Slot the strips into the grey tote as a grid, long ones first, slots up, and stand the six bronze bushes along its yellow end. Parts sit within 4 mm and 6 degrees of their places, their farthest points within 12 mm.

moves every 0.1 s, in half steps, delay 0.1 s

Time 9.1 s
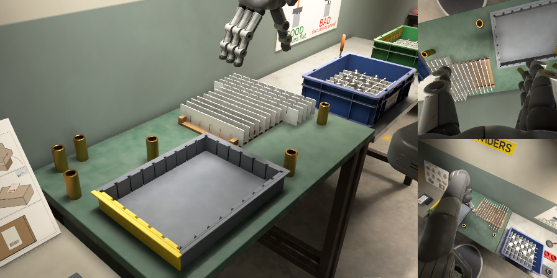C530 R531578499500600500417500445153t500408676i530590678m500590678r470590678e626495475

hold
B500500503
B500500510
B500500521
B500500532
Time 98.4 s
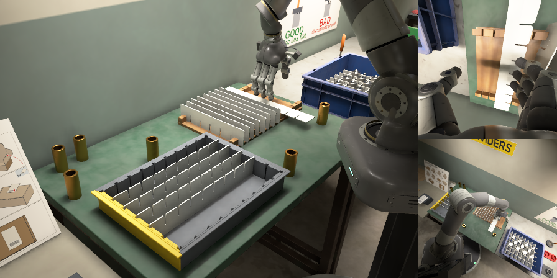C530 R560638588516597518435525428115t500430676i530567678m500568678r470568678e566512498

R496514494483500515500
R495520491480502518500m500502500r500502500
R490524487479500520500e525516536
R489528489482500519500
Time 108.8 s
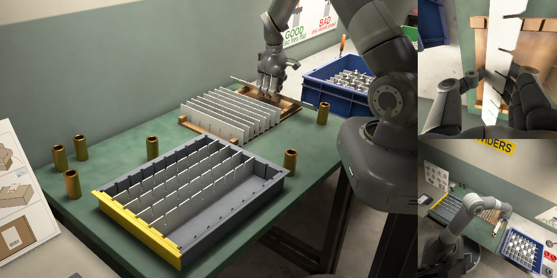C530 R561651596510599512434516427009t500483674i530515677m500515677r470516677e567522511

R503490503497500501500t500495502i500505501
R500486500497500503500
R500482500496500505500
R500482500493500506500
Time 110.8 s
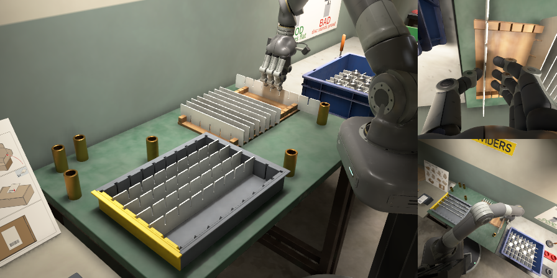C530 R563641597491599490434486427020t500477676i530520678m500520678r470520678e581524519

hold
R500508500
R499518502
R501520503
R501514503
hold
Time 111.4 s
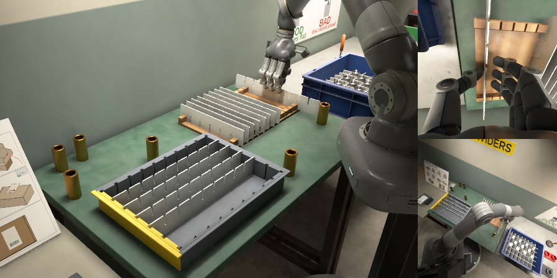C530 R563644598491599489434486427020t500477676i530520678m500520678r470520678e581526521

hold
hold
Rt500505500i500495500m500495500r500495500
hold
Rt500505500i500494500m500495500r500495500
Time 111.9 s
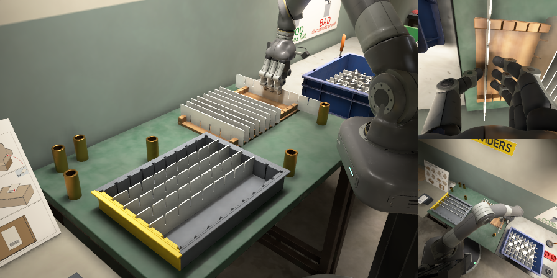C530 R563645598491599490434486427014t500480676i530517678m500517678r470517678e581526521

Rt500505500i500494500m500495500r500494500
Rt500505500i500494500m500495500r500495500
Rt500505500i500494500m500495500r500494500
Rt500505500i500494500m500494500r500494500
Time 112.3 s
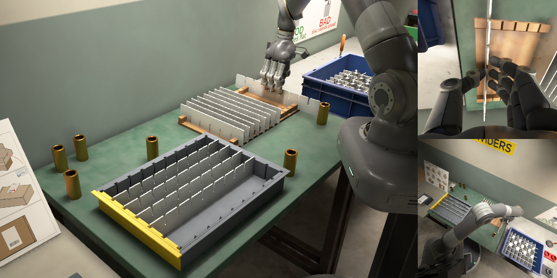C530 R563645598491599490434486427003t500486676i530511678m500512678r470511678e581526521

Rt500505500m500495500
Rt500505498i500497499m500498499r500498499
Rt500513493i500493496m500495496r500494496
Rt500521488i500489494m500490495r500489494
Rt500522488i500488494m500489495r500488494
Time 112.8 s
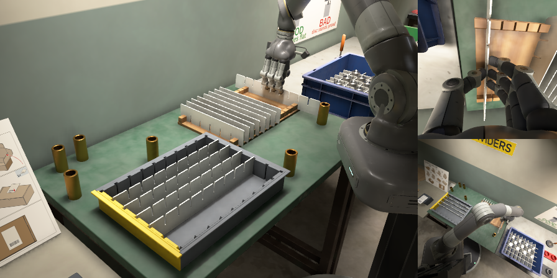C530 R563645598491599490434486427000t500488676i530509678m500509678r470509678e581526521

Rt500522489i500487494m500489495r500488495
hold
Rt500521489
hold
R500492500
R500480500
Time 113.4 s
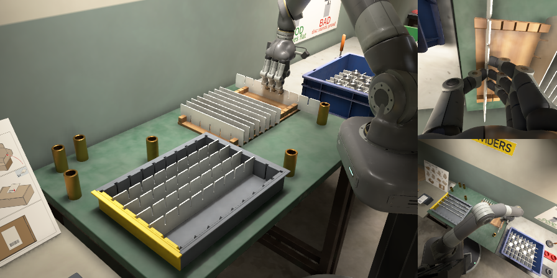C530 R563644598491599490434486427000t500489675i530508678m500509677r470509678e581525520

R500458500
R500434500
R496424488500498500500
R489428468500492500500
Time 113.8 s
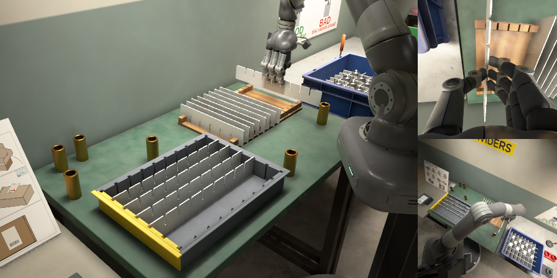C530 R563632597491599490434486426000t500489675i530508678m500509677r470509678e582520516

R480446442498484499500
R470470419498476499500e493452443
R465488404498472499500e491452436
R464496395498472499500
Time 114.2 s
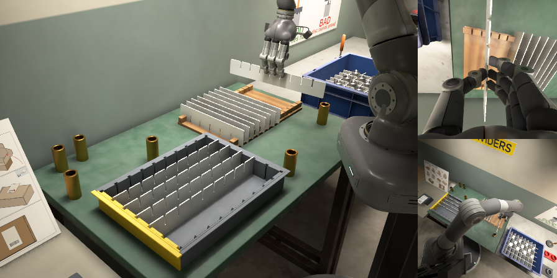C530 R557624580492599488447486416000t500489675i530508678m500509677r470509678e581509503

R464498395499472497500
R464500397501470498500
R464500395498470499500
R464500395498470499500
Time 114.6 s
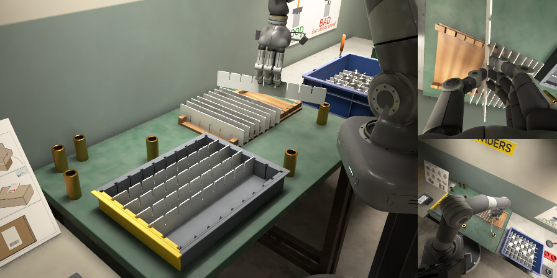C530 R549624557496599488467487407000t500489675i530508678m500509677r470509678e582501489

R464498397498470499500
R464498397498472499500
R466500396498472499500
R466500396500472500500
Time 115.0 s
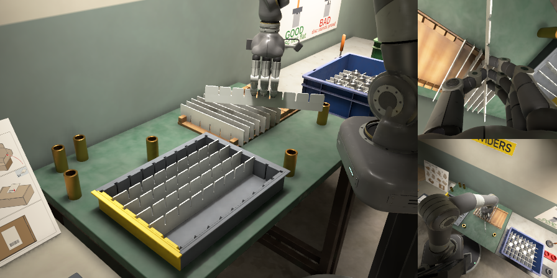C530 R541624534499599487488487402000t500489675i530508678m500509677r470509678e584495477

R464500397501472498500
R464500397499470497500
R464500397498470499500
R464498397500472500500
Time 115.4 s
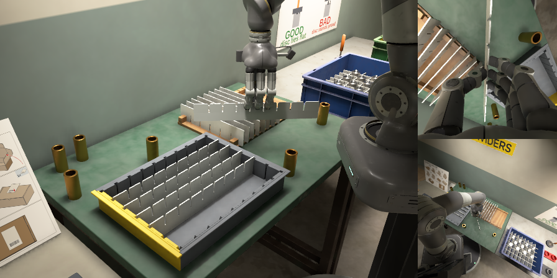C530 R533624512503599488510488401000t500489675i530508678m500509677r470509678e586493467

R464498395500472500500
R464500395498470499500
R465500398498470499500
R465500398500472500500
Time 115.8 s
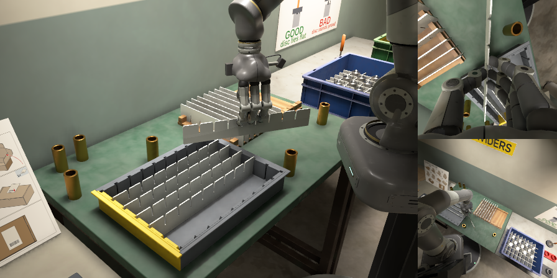C530 R525624489507599490532488406000t500489675i530508678m500509677r470509678e587491460

R464500395500472500500
R464500395498472499500
R465500398497472501500
R465500398499470502500
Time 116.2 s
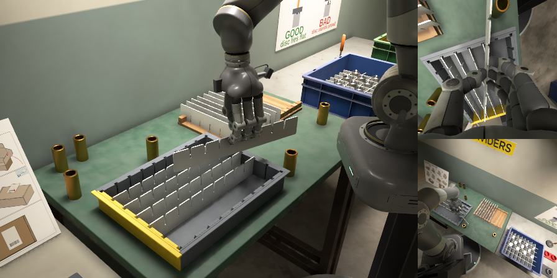C530 R517624466509599492552488415000t500489675i530508678m500509677r470509678e585491456

R465498398500470500500
R465498400498472499500
R469504410498476499500
R476512430499482502500
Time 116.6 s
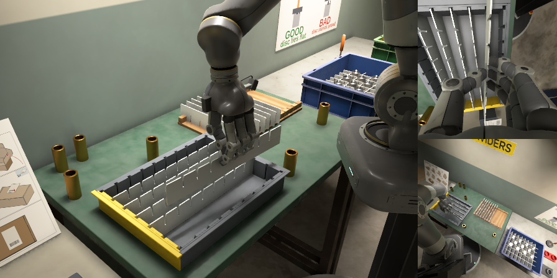C530 R510624444511599494568488428000t500489675i530508678m500509677r470509678e579493454

R484518453499488502500
R492518477499494502500
R497514492
R501506498498498499500
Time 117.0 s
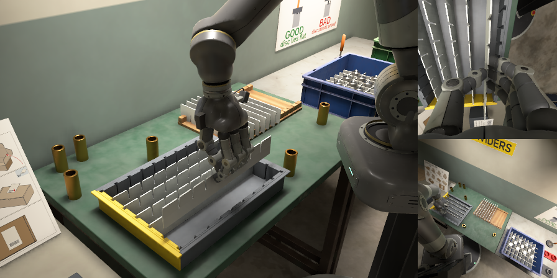C530 R508628437510599495573489432000t500489675i530508678m500509677r470509678e574494454

Ri500486494m500490496r500487495
hold
hold
R499510502499502502500
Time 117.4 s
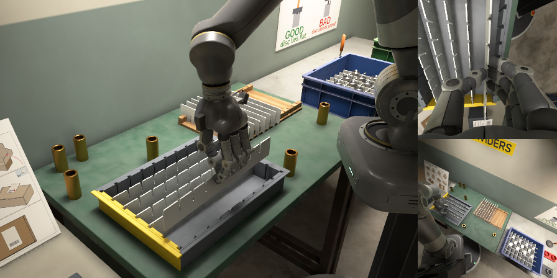C530 R508628437511599495573488433000t500489675i530508678m500509677r470509678e573494454

R499522502
R499524502
R499518502
R500514500
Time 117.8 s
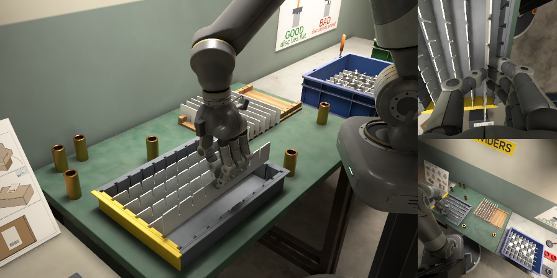C530 R508632437510599494573488432000t500489675i530508678m500509677r470509678e570495455

R498512499
R495508496
R494504493
R497502497
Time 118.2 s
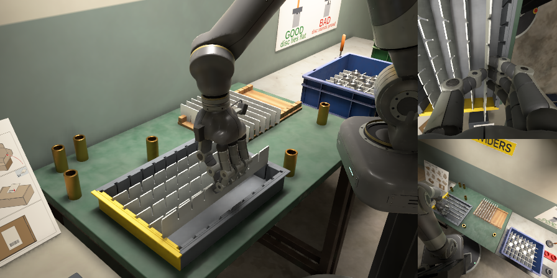C530 R507634437510599494573488432000t500489675i530508678m500509677r470509678e568496456

R498504499499500504500
R500508500496500505500
R502508501
R502510501497500501500
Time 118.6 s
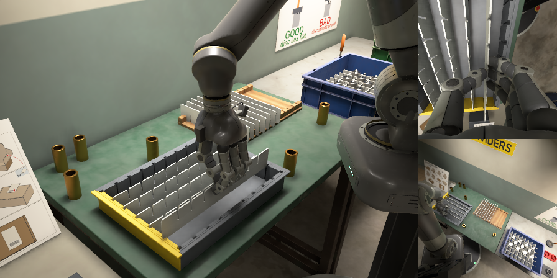C530 R507636437508599493573489433000t500489675i530508678m500509677r470509678e569496456

R502512501
R502522501
R500532500
R498536499
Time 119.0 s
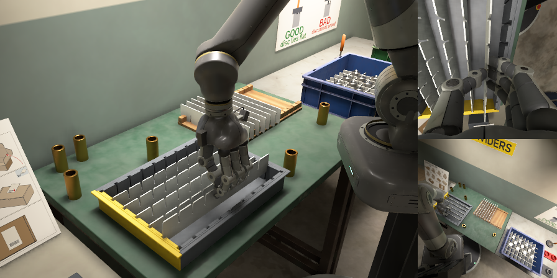C530 R507640437508599492573488433000t500489675i530508678m500509677r470509678e566498457

R500532500
R498526499
R500520500
hold
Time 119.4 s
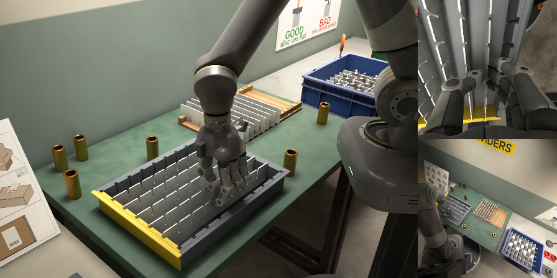C530 R507646437508599492573488433000t500489675i530508678m500509677r470509678e561500458

R502502501r500486493
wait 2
Rt500511495i500493497m500495498r500493497
R500500500t500501500i500499500m500499500r500500501
Rt500498500i500501500m500502500r500502500
R500498500t500497500i500503500m500503500r500503500
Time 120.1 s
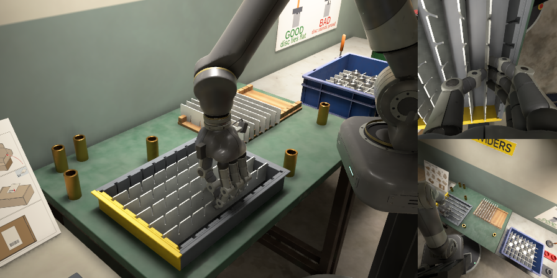C530 R507646437508599492573489432000t500487676i530509678m500510678r470510679e561500458

R500490500t500497499i500504499m500504499r500504499
R500478500t500492500i500510500m500508500r500509500
R500458500t500490500i500512500m500510500r500511499
R502446501m500509501
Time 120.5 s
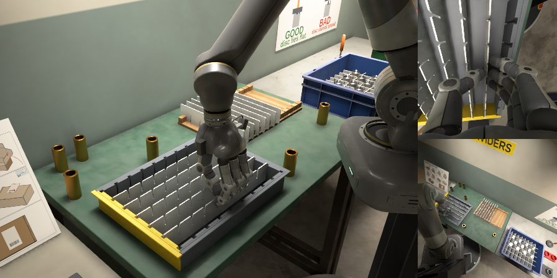C530 R507641437508599492573489433013t500481675i530518678m500517677r470518678e565498457

R502446501i500505500
R500452500r500502500
R498466499
R500480500
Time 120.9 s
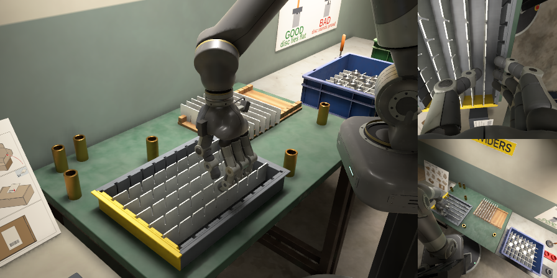C530 R507631437508599492573489433023t500476675i530523678m500522678r470522678e573494456

R499492502
hold
hold
hold
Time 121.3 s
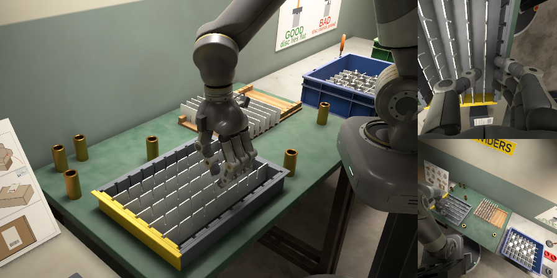C530 R507630437508599492573489433024t500476675i530523678m500522678r470523678e574494455

Rt500499501i500501500m500501500r500501501
Rt500490504i500514504m500510503r500515504
Rt500471507i500547505m500532506r500550504
Rt500447504i500577493m500553503r500581491
Rt500442497i500582477m500555497r500582477
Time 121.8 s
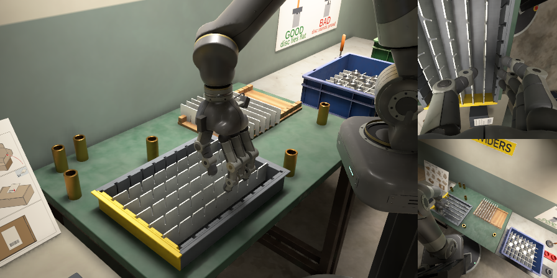C530 R507630437508599492573489433077t500452682i530565684m500551684r470568683e574494455

Rt500458495i500558475m500539494r500554476
Rt500478495m500520495
Rt500488496i500512491r500510491
Rt500493497
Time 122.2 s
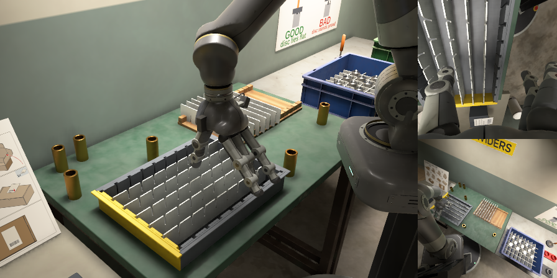C530 R507630437508599492573489433153t500411678i530623659m500590679r470621660e574494455

R502500501t500501498m500497499r500503497
R504500510500504500500t500511499m500488500
R507500526500510500500
R513500553500518500500t500510499m500489499
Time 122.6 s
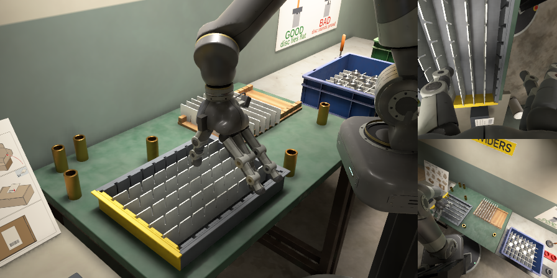C530 R508630440508599492571489430139t500417676i530625657m500580679r470625657e575494456

R518500574500526500500t500508499m500489499
R523500589500530500500t500507500m500489500
R527500599500534500500t500506500m500488500
R528500604500534500500t500507500m500487500
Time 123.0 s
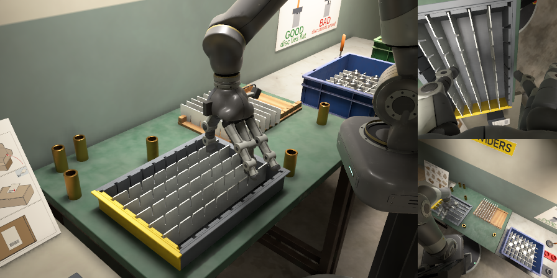C530 R513630459505599490553488416118t500426676i530625657m500567678r470625657e580493458

R528500602501534498500t500507500m500488500
R526500601501534498500t500508500m500488500
R525500600501536498500t500508500m500488500
R526502601500536500500t500509500m500488500
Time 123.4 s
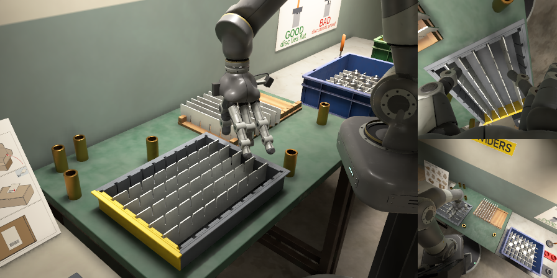C530 R519630481503599488529487405095t500434676i530625657m500552678r470625657e582493463

R526502601500534500500t500510500m500488500
R528500602501534498500t500510500m500488500
R526500601503534499500t500510500m500488500
R526502601502534501500t500509500m500488500
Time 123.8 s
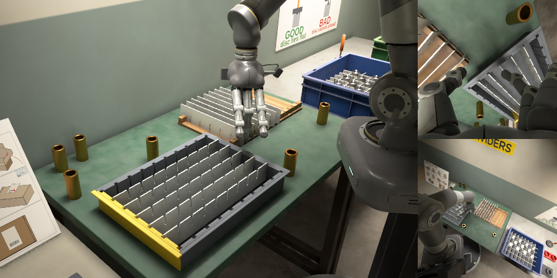C530 R525630504500599487503487401071t500444676i530625657m500538678r470625657e582494469

R526500601500536500500t500510500m500488500
R528500602500536500500t500511500m500488500
R528502602500534500500t500512500m500495500
R526502601501534498500t500512500m500495500
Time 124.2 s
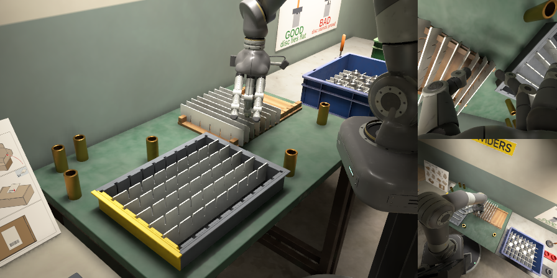C530 R531630526496599487476486404046t500456676i530625657m500525678r470625657e581497478

R526500601503534499500t500513500m500498500
R526500601502534501500t500513499
R526500601502536501500t500513499
R525504598500534500500t500505498i500499501m500491497r500498502
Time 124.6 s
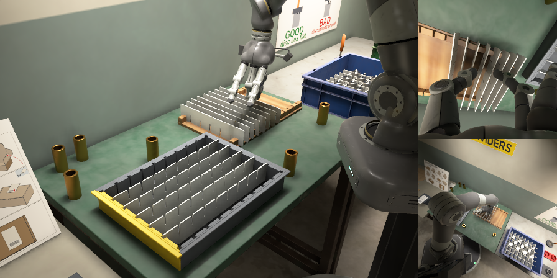C530 R537630549493599488451486414030t500470676i530625657m500523678r470625657e579501488

R524506591500530500500t500503500i500499500m500499500r500501500
R522512575502526501500t500503499m500496499r500500501
R515518555502520501500t500510498i500497502m500489496r500494505
R507520531502512501500t500500501i500503497m500501500r500499500
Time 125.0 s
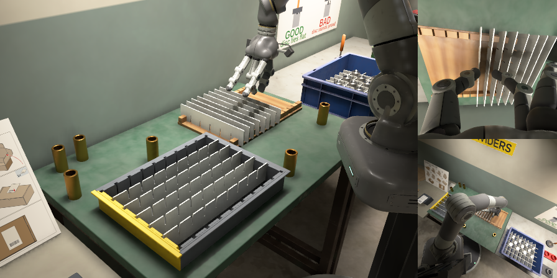C530 R541633565491599489435486425019t500475675i530619662m500517676r470623658e577507498

R503518514t500501501i500503497m500506502r500503498
R503510503i500507494r500505496
Rr500505496
Rr500502498
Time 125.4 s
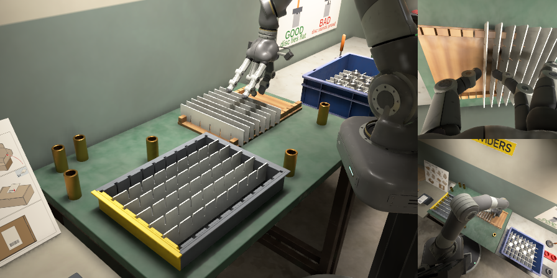C530 R542636567490599490434486427023t500475676i530621661m500522678r470624658e577508500

Ri500504496
R497502501t500504500m500496500
R489514506t500505500m500495500
R481528514m500495500
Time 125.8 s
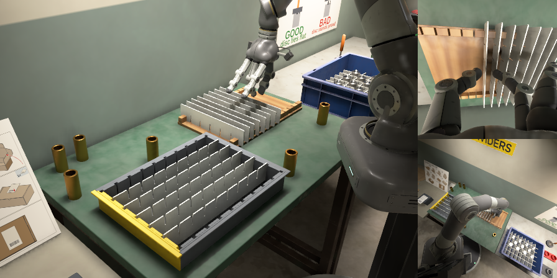C530 R541637568490599490434486426019t500478676i530621660m500520678r470622660e576509501

R485534516t500505500m500495500
R491532512t500505500m500495500
R499524504t500505500m500495500
R502518501t500505500m500495500
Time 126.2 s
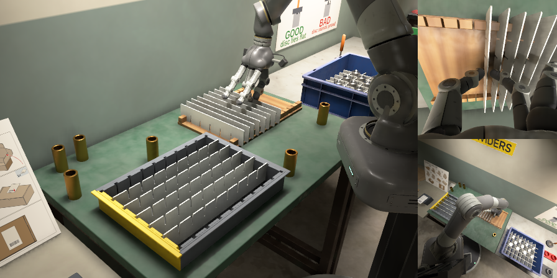C530 R539644570491599490434486427008t500483676i530621661m500514678r470622660e573514505

Rt500505500m500495500
R498502499t500505500m500495500
Rt500505500m500495500
Rt500504498i500504497m500493497
